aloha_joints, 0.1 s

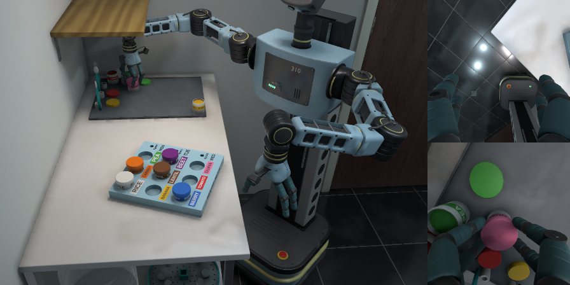R joints 75 108 -81 79 -85 86 65, 266 -678 879, 1 0 -100, 8 100 0, 36, tips 19 -26 130, 19 27 130, -19 29 131, -19 -28 131. L joints 88 44 -74 85 -93 104 -50, 531 238 949, 0 0 -100, 0 -100 0, 112, tips 19 66 131, 19 -66 131, -19 -66 131, -19 66 131. Torso joints 609. Base. Camera 1218 635 1676, -61 -53 -58, -67 74 2
[1.536, 0.765, -1.295, 1.476, -1.622, 1.819, -0.869, 1.00, 0.019, 0.066, 0.131, 0.019, -0.066, 0.131, -0.019, -0.066, 0.131, -0.019, 0.066, 0.131, 1.311, 1.891, -1.408, 1.375, -1.475, 1.497, 1.133, 0.32, 0.019, -0.026, 0.130, 0.019, 0.027, 0.130, -0.019, 0.029, 0.131, -0.019, -0.028, 0.131, 0.609, 0.000, 0.000, 0.000]

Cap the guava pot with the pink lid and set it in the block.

[1.538, 0.756, -1.297, 1.468, -1.623, 1.821, -0.869, 1.00, 0.019, 0.066, 0.131, 0.019, -0.066, 0.131, -0.019, -0.066, 0.131, -0.019, 0.066, 0.131, 1.300, 1.880, -1.444, 1.363, -1.463, 1.458, 1.128, 0.19, 0.019, -0.015, 0.127, 0.019, 0.009, 0.126, -0.019, 0.008, 0.125, -0.019, -0.008, 0.125, 0.608, 0.000, 0.000, 0.000]
